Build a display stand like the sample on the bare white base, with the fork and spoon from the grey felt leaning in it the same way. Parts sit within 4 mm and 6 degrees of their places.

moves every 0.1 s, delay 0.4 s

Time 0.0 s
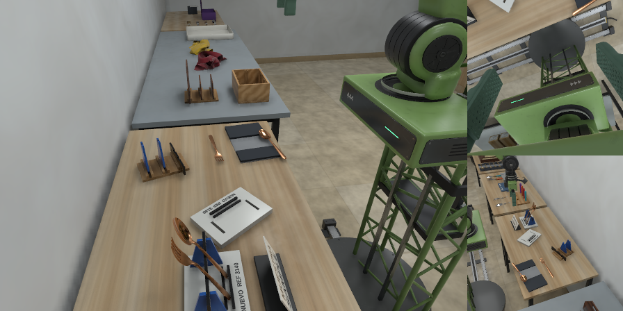C533 R528525437500600500499500600104e601372437

hold
B500502498
B500508492
B500515484
B500523476
B499531468
B498538461
B497544454
B495550449
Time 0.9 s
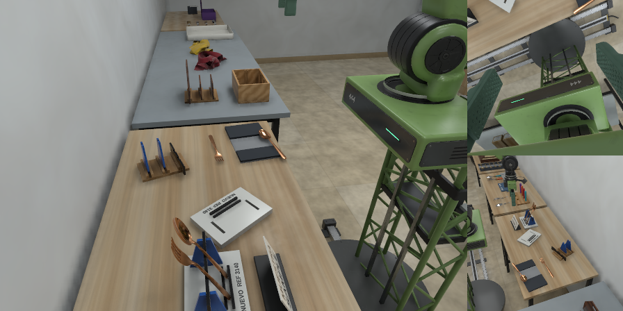C533 R528525437500600500501500600104e602372435

B492555444
B489559440
B486562436
B482564434
B478565433
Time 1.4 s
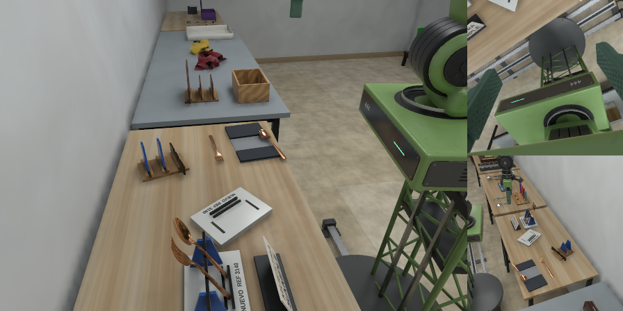C533 R533525429500600500519500598104e604372417

B474564433
B471562433
B469559435
B468554437
B468549441
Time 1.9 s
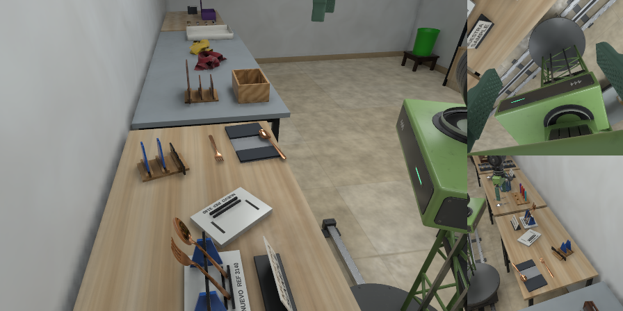C533 R546525417500600500543500590104e611372388

B468543445
B469537451
B472532457
B476526463
B480520470
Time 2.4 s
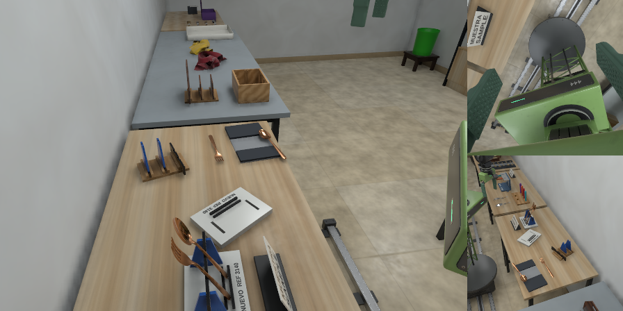C533 R563525402500600500564500577104e618372357

B485514478
B490509485
hold
hold
hold
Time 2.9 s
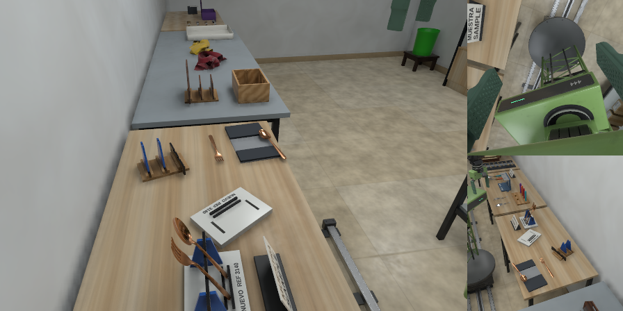C533 R576525392500600500574500567104e624372338

hold
hold
hold
hold
R500502500
